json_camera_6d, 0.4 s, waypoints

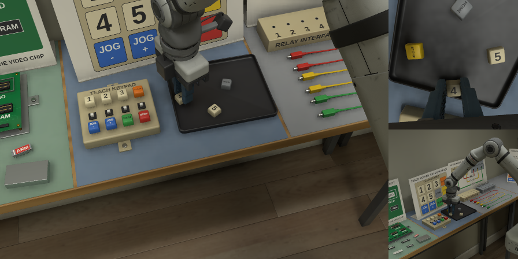R -22 -73 852, 2 57 82, 57 67 -48, 19. Camera 685, -2 -57 -82
{"arm": {"position": [-0.022, -0.073, 0.852], "rotation": [0.823, -0.474, 0.311, 0.567, 0.671, -0.477], "gripper": 0.019}}

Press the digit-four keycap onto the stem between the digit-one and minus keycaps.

{"arm": {"position": [-0.057, -0.083, 0.820], "rotation": [0.631, -0.643, 0.434, 0.776, 0.512, -0.368], "gripper": 0.000}}
